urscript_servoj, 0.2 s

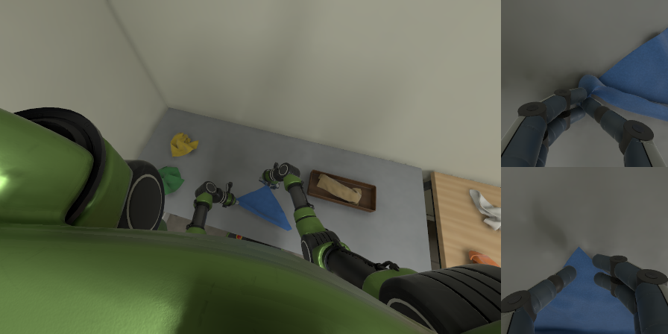R joints -26 7 66 42 -60 98, 437 22 850, 0 0 -100, 0 -100 0, 18, tips 0 -18 144, 12 17 146, -12 18 146. L joints 18 -24 89 46 -77 53, 289 189 830, 17 -7 -98, 1 -100 7, 0, tips 0 6 146, 12 -6 147, -12 -5 147. Torso joints 840. Base. Head 18 66. Camera 89 19 1823, 39 13 -91, 30 -95 0
servoj([-0.4517, 0.1146, 1.1477, 0.7274, -1.0457, 1.7124]) # right
rq_move(219) # right
set_thumb([0.000, -0.018, 0.144]) # right
set_index([0.012, 0.017, 0.146]) # right
set_middle([-0.012, 0.018, 0.146]) # right
servoj([0.3084, -0.4135, 1.5468, 0.8067, -1.3447, 0.9323]) # left
rq_move(255) # left
set_thumb([0.000, 0.006, 0.146]) # left
set_index([0.012, -0.006, 0.147]) # left
set_middle([-0.012, -0.005, 0.147]) # left
set_torso([0.840])
set_base([0.000, 0.000, 0.0000])
set_head([0.3099, 1.1454])

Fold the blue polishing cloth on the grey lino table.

servoj([-0.4651, 0.1353, 1.0635, 0.7528, -0.9898, 1.6733]) # right
rq_move(208) # right
set_thumb([0.000, -0.021, 0.145]) # right
set_index([0.012, 0.020, 0.146]) # right
set_middle([-0.012, 0.019, 0.147]) # right
set_thumb([0.000, -0.004, 0.142]) # left
set_index([0.012, 0.001, 0.144]) # left
set_middle([-0.012, 0.003, 0.144]) # left
